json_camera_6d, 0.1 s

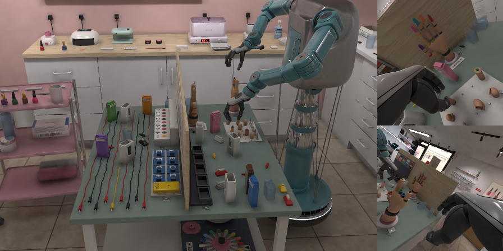R 262 -343 2261, -26 96 7, -82 -18 -54, 58, tips 15 10 124, 21 83 125, 4 83 125. L 222 -38 1905, 1 89 45, 100 -4 5, 27, tips 15 -26 124, 21 -68 126, 4 -68 125. Base. Camera 921, 0 -89 -45
{"right": {"position": [0.262, -0.343, 2.261], "rotation": [0.513, 0.197, -0.836, -0.818, -0.183, -0.545], "gripper": 0.058, "thumb": [0.015, 0.010, 0.124], "index": [0.021, 0.083, 0.125], "middle": [0.004, 0.083, 0.125]}, "left": {"position": [0.222, -0.038, 1.905], "rotation": [-0.059, -0.450, 0.891, 0.998, -0.036, 0.048], "gripper": 0.027, "thumb": [0.015, -0.026, 0.124], "index": [0.021, -0.068, 0.126], "middle": [0.004, -0.068, 0.125]}, "base": [0.000, 0.000, 0.000]}

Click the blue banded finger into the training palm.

{"right": {"position": [0.262, -0.343, 2.261], "rotation": [0.512, 0.197, -0.836, -0.818, -0.183, -0.545], "gripper": 0.058, "thumb": [0.015, 0.010, 0.124], "index": [0.021, 0.083, 0.125], "middle": [0.004, 0.083, 0.125]}, "left": {"position": [0.219, -0.015, 1.891], "rotation": [-0.059, -0.449, 0.892, 0.998, -0.036, 0.048], "gripper": 0.027, "thumb": [0.015, -0.026, 0.124], "index": [0.021, -0.067, 0.126], "middle": [0.004, -0.068, 0.125]}, "base": [0.000, 0.000, 0.000]}
